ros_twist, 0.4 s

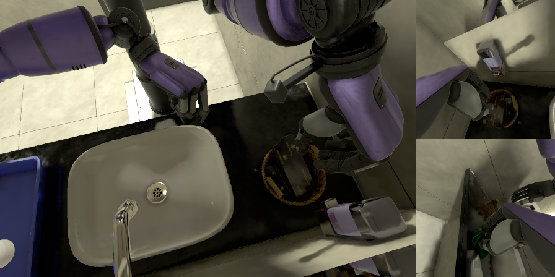R 468 133 34, 53 -7 -85, 46 86 22, 3, tips 25 66 217, 42 96 219, 10 93 220, -18 73 99, -38 73 90. L 726 390 226, -3 -11 -99, -74 -66 10, 25, tips 26 -56 217, 36 -107 219, 7 -107 219, -22 -108 213, -48 -112 191. Camera 817 128 714, -36 6 -93, 24 97 -3

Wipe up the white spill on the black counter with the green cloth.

right_twist: {linear: {x: -0.040, y: -0.106, z: -0.002}, angular: {x: -0.06, y: -0.14, z: -0.28}}
right_gripper: {position: 0.000}
right_thumb: {thumb_x: 0.000, thumb_y: 0.000, thumb_z: 0.000}
right_index: {index_x: 0.000, index_y: 0.000, index_z: 0.000}
right_middle: {middle_x: 0.000, middle_y: 0.000, middle_z: 0.000}
right_ring: {ring_x: -0.001, ring_y: 0.007, ring_z: -0.002}
right_little: {little_x: -0.003, little_y: 0.004, little_z: -0.003}
left_twist: {linear: {x: 0.000, y: 0.000, z: 0.000}, angular: {x: 0.00, y: 0.00, z: 0.00}}
left_gripper: {position: 0.025}
left_thumb: {thumb_x: 0.000, thumb_y: 0.000, thumb_z: 0.000}
left_index: {index_x: 0.000, index_y: 0.000, index_z: 0.000}
left_middle: {middle_x: 0.000, middle_y: 0.000, middle_z: 0.000}
left_ring: {ring_x: 0.000, ring_y: 0.000, ring_z: 0.000}
left_little: {little_x: 0.000, little_y: 0.000, little_z: 0.000}
